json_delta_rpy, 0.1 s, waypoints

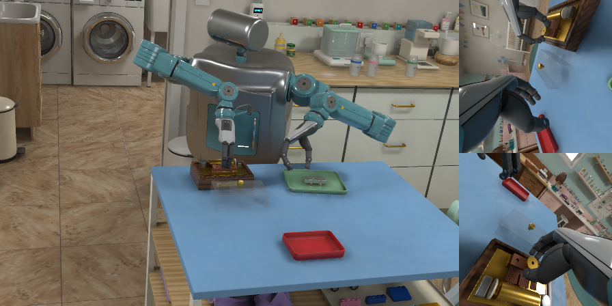R 476 53 888, -1 0 -100, 97 25 -1, 30, tips 15 24 125, 24 69 126, 6 69 125. L 517 291 938, 49 29 -82, -50 87 1, 41, tips 15 -19 125, 24 -75 125, 6 -75 125. Base. Camera 2238 413 1680, -90 -18 -39, -23 97 9

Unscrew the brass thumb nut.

{"right": {"position": {"x": 1.0, "y": -0.6, "z": 0.8}, "rotation": {"roll": 0.2, "pitch": -0.4, "yaw": -40.2}, "thumb": {"thumb_x": -0.1, "thumb_y": -0.1, "thumb_z": 0.0}, "index": {"index_x": 0.0, "index_y": 0.2, "index_z": -0.5}, "middle": {"middle_x": 0.0, "middle_y": 0.1, "middle_z": 0.0}}, "left": {"position": {"x": 0.7, "y": 0.4, "z": 0.3}, "thumb": {"thumb_x": 0.1, "thumb_y": 0.3, "thumb_z": 0.0}, "index": {"index_x": -0.6, "index_y": -0.6, "index_z": 1.0}, "middle": {"middle_x": 0.0, "middle_y": -0.1, "middle_z": 0.0}}, "base": {"forward": 0.1, "left": 0.2, "turn_left": 0.0}}
